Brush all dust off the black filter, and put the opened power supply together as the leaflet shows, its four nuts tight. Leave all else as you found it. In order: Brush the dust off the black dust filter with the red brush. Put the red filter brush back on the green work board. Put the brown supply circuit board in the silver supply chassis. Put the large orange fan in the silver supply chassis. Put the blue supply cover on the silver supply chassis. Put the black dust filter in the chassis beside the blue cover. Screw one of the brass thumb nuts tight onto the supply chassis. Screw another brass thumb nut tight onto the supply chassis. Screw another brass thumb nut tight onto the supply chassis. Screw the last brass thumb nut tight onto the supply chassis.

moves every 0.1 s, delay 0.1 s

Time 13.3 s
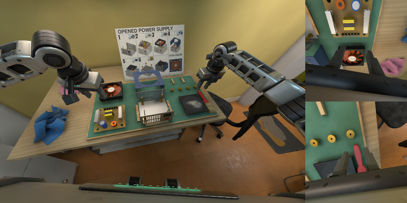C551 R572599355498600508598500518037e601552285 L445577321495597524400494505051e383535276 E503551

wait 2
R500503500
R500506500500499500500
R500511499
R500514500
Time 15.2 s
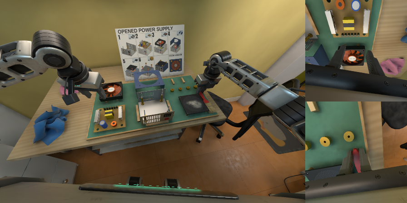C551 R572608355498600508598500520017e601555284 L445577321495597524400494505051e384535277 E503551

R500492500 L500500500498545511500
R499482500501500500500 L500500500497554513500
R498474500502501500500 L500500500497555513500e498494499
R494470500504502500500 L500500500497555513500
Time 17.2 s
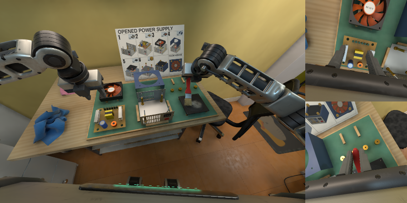C551 R549581357504580560600500494017e602556282 L445577321495597524598500518051e383531276 E503551

R500503500
R500507501
R501510506
R501509512
R501505522
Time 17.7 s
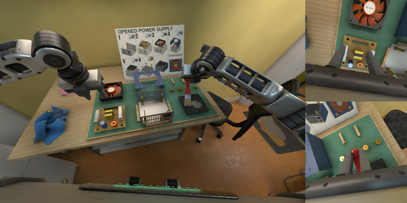C551 R549584358504580560600500494017e602557282 L445577321495597524598500518051e383531276 E503551

R502502529
R502501520
R502501504
R501500485
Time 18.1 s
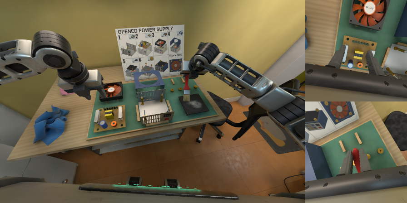C551 R549585367504581559600500494017e598556286 L445577321495597524598500519051e383531276 E503551

R501501474
R503501483
R505502500
R507502517
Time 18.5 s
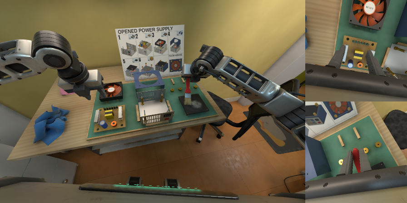C551 R550585361504580559600500494017e601557282 L445577321495597524598500518051e383531276 E503551

R508501525501500499500
R508500513
R507500494
R507500477
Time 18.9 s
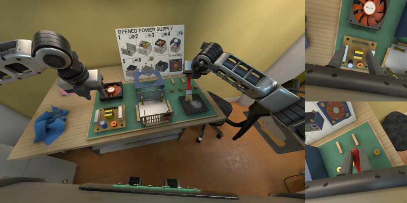C551 R553585367504581559600500494017e600556284 L445577321495597524598500519051e383531276 E503551

R507501470
R507501478
R508501493
R509501513500500500500
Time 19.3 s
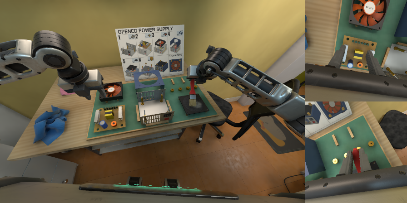C551 R556585358504580559600500494017e606556278 L445577321495597524598500518051e383531277 E503551

R511501527
R510501528
R509500520
R508500500
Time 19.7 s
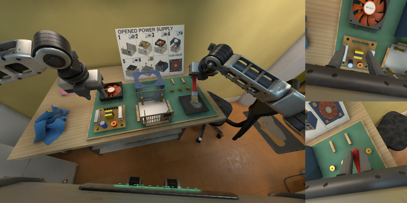C551 R559585364504581558600500494017e605555281 L445577321495597524598500519051e383531276 E503551

R506500481
R506500469
R506501470
R506501486
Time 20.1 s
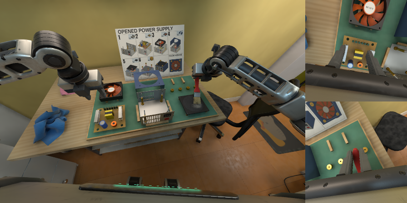C551 R562585362504581559600500494017e609555276 L445577321495597524598500518051e383531276 E503551

R506501506
R507501523
R507500531
R506500523
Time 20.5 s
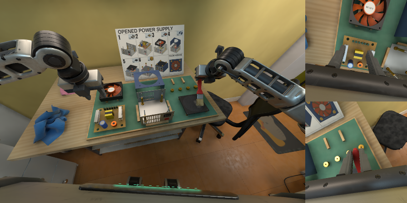C551 R565585361504581559600500494017e610555275 L445577321495597524598500518051e383531276 E503551

R504500508
R503500488
R502500473
R501501472
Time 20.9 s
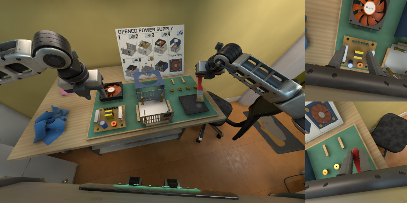C551 R567585364504581559600500494017e609554276 L445577321495597524598500518051e383531276 E503551

R500501481
R501501502
R502500521
R501497528
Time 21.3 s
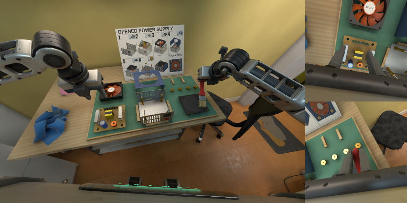C551 R567585357504581559600500494017e612554272 L445577321495597524598500518051e383531277 E503551

R501493523
R501490513
R500490505
R500494501
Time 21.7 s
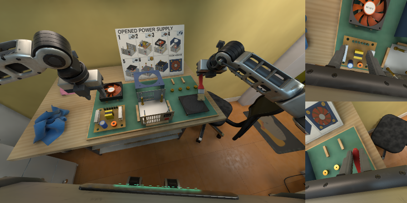C551 R568582367504580559600499494017e608553278 L445577321495597524598500518051e383531276 E503551

hold
hold
hold
R500501498498499500500
R501503496496498500500
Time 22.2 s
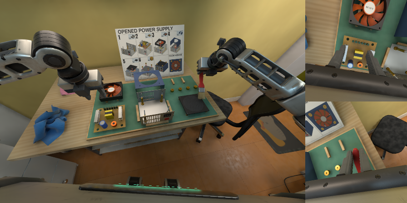C551 R568581367504580559600500494017e608553278 L445577321495597524598500518051e383531276 E503551

R502507494492496499500
R503511492488495499500
R503514489484493499500
R504516488483492499500
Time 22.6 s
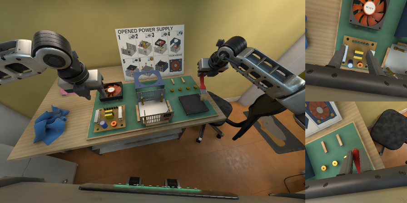C551 R569584365502586550600498499017e608552279 L445577321495597524598500518051e383531276 E503551

R504517487483492499500
R504517487483492499500
R504517487483492499500
R504519489484493499500
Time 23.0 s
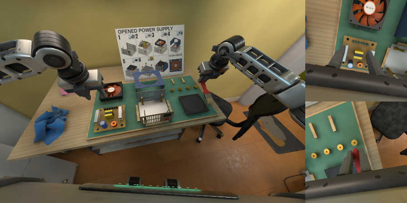C551 R570591359498596527599498511017e605551282 L445577321495597524598500518051e383531276 E503551

R503523491488495499500
R502526493492496499500
R502523496496498499500
R501517499
